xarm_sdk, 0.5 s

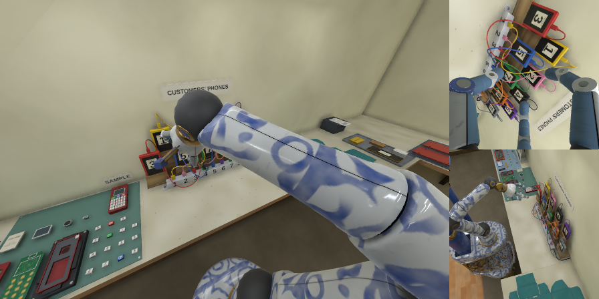R 416 47 269, 77 -2 -64, 64 -2 77, 75, tips 0 -45 147, 40 23 146, -39 23 146. Base. Head -26 35. Camera 19 112 517, 74 -36 -57, -44 -90 0
arm.set_servo_cartesian([416.0, 47.0, 268.6, 130.0, 0.0, 88.6])
arm.set_gripper_position(447)
arm.move_thumb(0.0, -45.0, 147.0)
arm.move_index(39.5, 23.0, 146.2)
arm.move_middle(-39.3, 22.7, 146.4)
base.move(0.0, 0.0, 0.0)
head.move(-26.1, 34.8)

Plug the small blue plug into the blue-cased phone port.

finish()
